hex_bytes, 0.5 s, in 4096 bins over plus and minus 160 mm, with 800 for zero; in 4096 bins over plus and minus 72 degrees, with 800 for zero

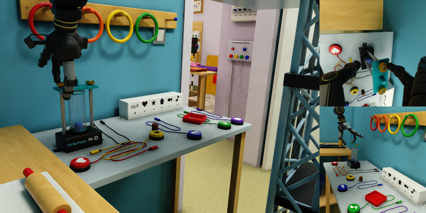R -294 146 798, -22 93 29, -55 -36 75, 71, tips 0 -45 176, 30 123 159, 0 49 178, -30 124 157. Camera 370, 1 25 97, 100 -3 0

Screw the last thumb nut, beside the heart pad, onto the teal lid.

7A984180D8067F480EACE8007E88038008008008007FA7F9800800800
